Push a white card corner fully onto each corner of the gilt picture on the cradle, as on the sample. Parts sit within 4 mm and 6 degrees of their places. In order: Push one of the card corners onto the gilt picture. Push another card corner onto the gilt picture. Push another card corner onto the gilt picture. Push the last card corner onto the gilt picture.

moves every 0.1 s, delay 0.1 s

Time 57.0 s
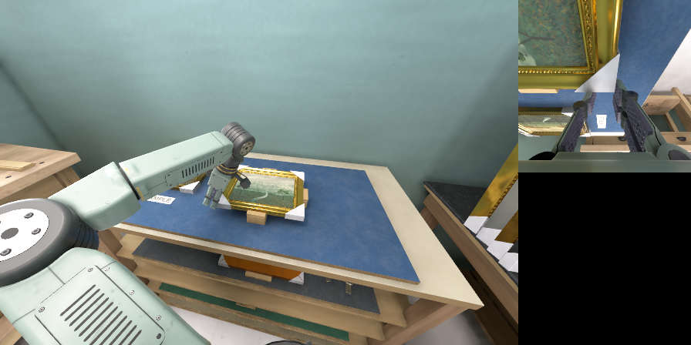C535 R460601358460591508479500402029e429549282

hold
hold
R500500500
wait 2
R497486497501500499500
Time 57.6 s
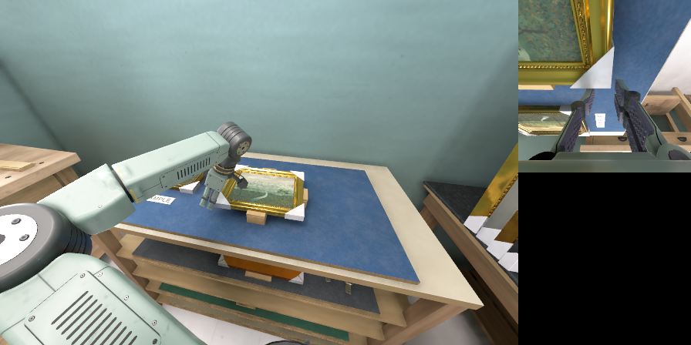C535 R459601358460591508479500402033e428549281

R495471494502501498540
R498459490505502495540
R504453486509502491540e491496472
R510453484513503487540
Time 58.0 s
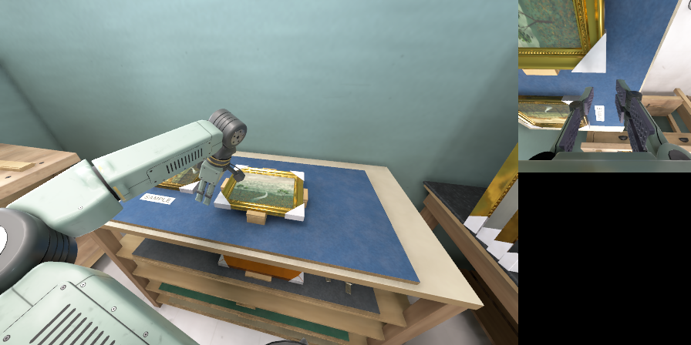C535 R458587354465593514478507403044e426546272

R513459484514503486540
R512468488512503488534
R508480492508502492500
R505490496504501496500
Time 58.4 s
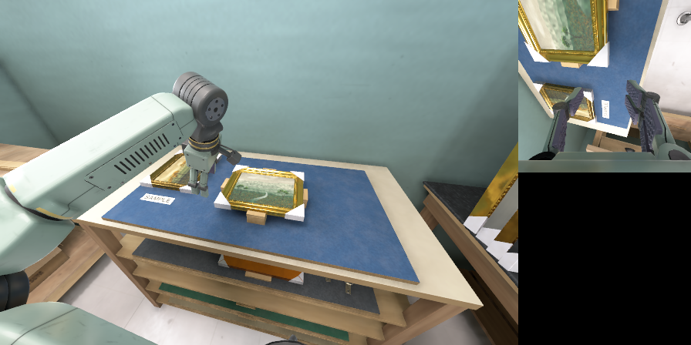C535 R463571348483593533477529407078e422550262

hold
hold
hold
hold
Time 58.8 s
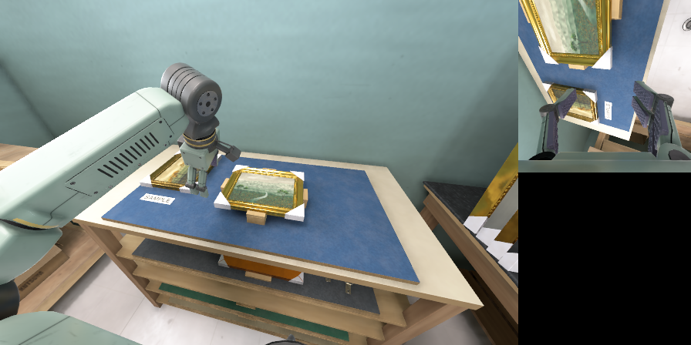C535 R464570348485593535477531408090e422550261

hold
hold
hold
hold
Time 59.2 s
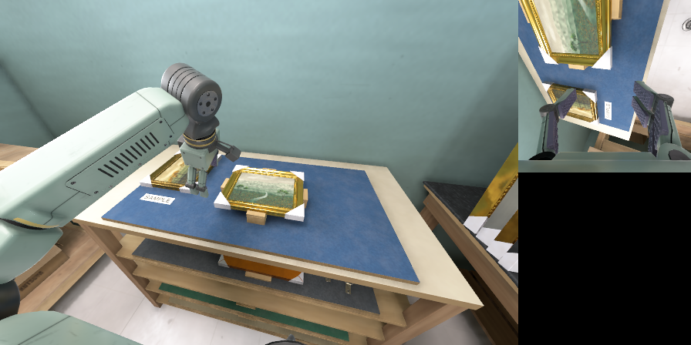C535 R464570348485593535477531408090e422550261

hold
hold
hold
hold
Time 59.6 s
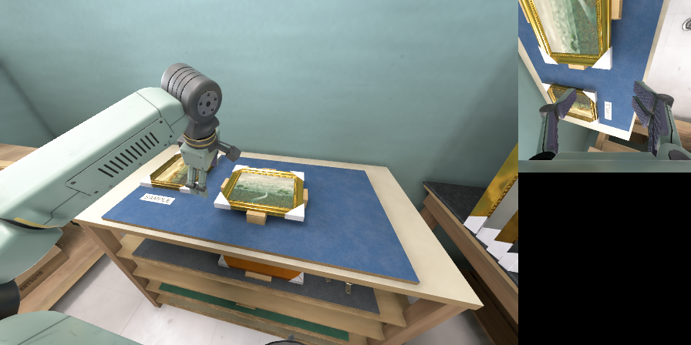C535 R464570348485593535477531408090e422550261

done
